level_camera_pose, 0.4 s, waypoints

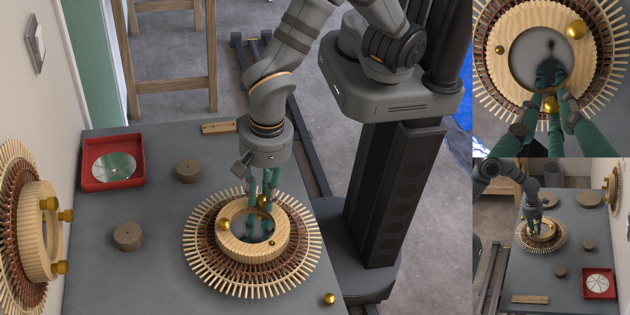R 58 787 694, 0 100 0, -99 0 -14, 27. Camera 886, 0 69 72, 100 0 0
R514697424500600500401500486027

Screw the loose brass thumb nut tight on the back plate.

R515697424500600500453500412027
